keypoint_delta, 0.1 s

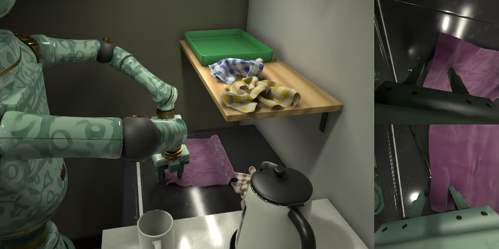R -67 660 832, -9 97 23, 94 0 35, 59. L -82 659 1014, 2 99 -14, 99 0 13, 59. Base. Camera 679, -1 48 87, 100 1 0

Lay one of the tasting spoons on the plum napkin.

R498499499509502503496500498 L499501499495499500507499501 B500500500
